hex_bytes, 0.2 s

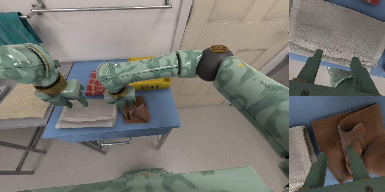R -85 443 255, 7 99 8, 99 -8 9, 35. L -258 366 216, 0 100 8, 100 -1 9, 50. Base. Head -5 55. Camera 1281, 0 82 57, 100 0 0

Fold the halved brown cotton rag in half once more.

86483078489080A80BEF68008008008008008008B9800800800800800
